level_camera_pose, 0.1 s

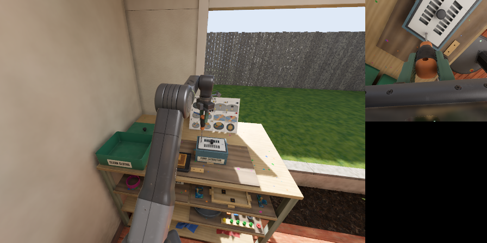R 127 431 739, 0 100 0, 51 0 -86, 31. Camera 1577, 0 52 86, 100 0 0
R532608435500600500551500414031

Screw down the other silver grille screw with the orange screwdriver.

R532609434500600501502501400021
